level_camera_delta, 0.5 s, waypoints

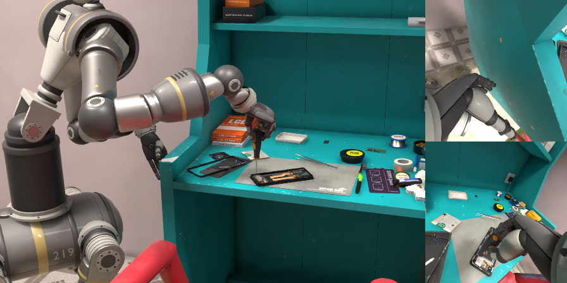R 101 536 1537, -7 97 24, 96 0 29, 14, tips 14 24 105, 21 53 106, 5 49 105, -8 37 47, -18 35 42. L -156 679 1697, 25 41 -88, -31 -83 -47, 81, tips 13 10 103, 18 -89 104, 3 -89 105, -11 -90 102, -24 -88 86. Camera 1407, -1 34 94, 100 3 0

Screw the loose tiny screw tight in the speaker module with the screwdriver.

R504500506501409500486t502511497i498490497m500499499r500500500l500500500 L500500500
